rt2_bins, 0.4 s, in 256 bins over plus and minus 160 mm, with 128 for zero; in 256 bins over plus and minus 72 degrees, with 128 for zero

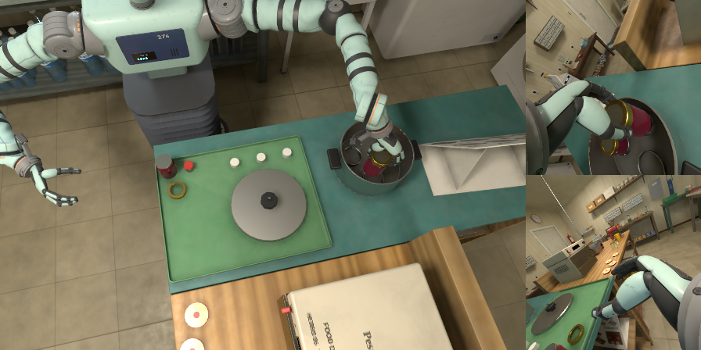R 460 -265 185, 13 95 -28, 99 -13 0, 67, tips 13 0 104, 18 79 105, 3 79 105. L 545 579 193, -2 -2 -100, -59 -81 3, 50, tips 14 -7 104, 17 -69 105, 4 -71 105. Base. Camera 896 135 1085, -38 11 -92, 20 98 3

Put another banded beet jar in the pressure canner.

0 128 128 128 128 128 128 45 128 128 128 128 128 128 128 128 128 130 152 94 129 129 163 145 127 128 128 128 128 128 128 128 128 128 128 128
